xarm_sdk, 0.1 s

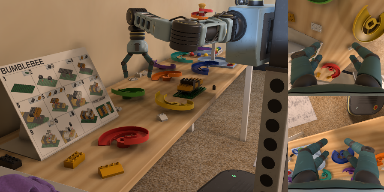R 308 -393 189, 2 1 -100, 0 100 1, 40, tips 18 -28 131, 19 28 131, -19 27 131, -19 -27 131. L 324 435 159, -9 9 -99, -76 -65 1, 76, tips 19 46 131, 19 -46 131, -19 -46 131, -19 46 131. Base. Camera -571 1456 492, 62 -73 -30, -76 -65 0
right.set_servo_cartesian([307.8, -393.4, 189.2, 179.5, 1.0, 179.9])
right.set_gripper_position(301)
right.move_thumb(18.3, -27.8, 131.2)
right.move_index(18.6, 27.9, 131.4)
right.move_middle(-18.6, 26.8, 130.8)
right.move_ring(-18.6, -27.2, 131.1)
left.set_servo_cartesian([324.2, 435.2, 159.4, 179.7, 7.3, -49.8])
left.set_gripper_position(577)
left.move_thumb(18.7, 46.2, 131.2)
left.move_index(18.6, -45.7, 131.2)
left.move_middle(-18.6, -45.6, 130.9)
left.move_ring(-18.6, 45.7, 131.0)
base.move(0.0, 0.0, 0.0)

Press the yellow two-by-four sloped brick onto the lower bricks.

right.set_servo_cartesian([307.8, -393.5, 189.1, 179.5, 1.0, 179.9])
right.set_gripper_position(299)
right.move_index(18.6, 28.4, 131.2)
right.move_middle(-18.6, 27.1, 130.9)
right.move_ring(-18.6, -27.2, 131.0)
left.set_servo_cartesian([313.1, 510.8, 151.8, 180.2, 8.1, -43.0])
left.set_gripper_position(579)
left.move_thumb(18.7, 46.2, 131.1)
left.move_index(18.6, -45.5, 131.2)
left.move_middle(-18.6, -45.4, 130.9)
left.move_ring(-18.6, 45.6, 130.9)
